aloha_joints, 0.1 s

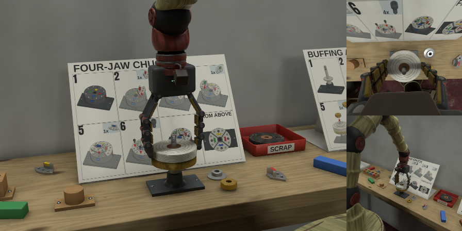R joints 8 16 33 90 0 42 9, 590 -81 95, -1 0 -100, -30 -96 0, 99. Torso joints 250. Camera -79 350 381, 81 -52 -26, -55 -84 -3
[0.145, 0.271, 0.570, 1.567, 0.000, 0.734, 0.155, 0.75, 0.250]

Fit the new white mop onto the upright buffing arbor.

[0.144, 0.270, 0.570, 1.567, -0.001, 0.733, 0.157, 0.85, 0.250]
